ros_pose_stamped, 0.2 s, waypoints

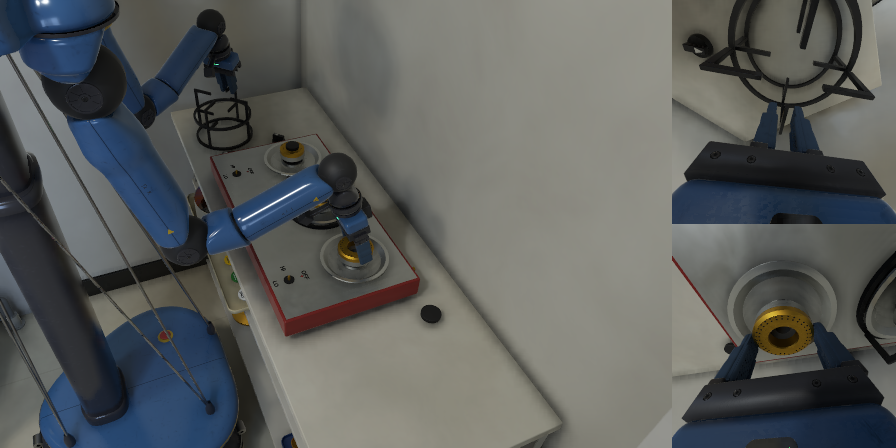R 528 -260 121, 25 0 -97, 0 100 0, 79. L 445 466 140, 17 18 -97, -70 71 1, 22. Base. Camera 102 -1039 1007, 32 66 -68, 92 -40 4
right_pose: {position: {x: 0.5277, y: -0.2603, z: 0.1211}, orientation: {x: 0.001, y: 0.992, z: -0.001, w: 0.124}}
right_gripper: {position: 0.0788}
left_pose: {position: {x: 0.4447, y: 0.4663, z: 0.1398}, orientation: {x: -0.377, y: 0.918, z: 0.050, w: 0.114}}
left_gripper: {position: 0.0216}
base: {forward: 0.0000, left: 0.0000, turn_left: 0.000}

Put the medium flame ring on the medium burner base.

right_pose: {position: {x: 0.5278, y: -0.2603, z: 0.1198}, orientation: {x: 0.001, y: 0.992, z: -0.001, w: 0.123}}
right_gripper: {position: 0.0898}
left_pose: {position: {x: 0.4446, y: 0.4658, z: 0.1397}, orientation: {x: -0.377, y: 0.918, z: 0.050, w: 0.114}}
left_gripper: {position: 0.0000}
base: {forward: 0.0000, left: -0.0001, turn_left: 0.000}
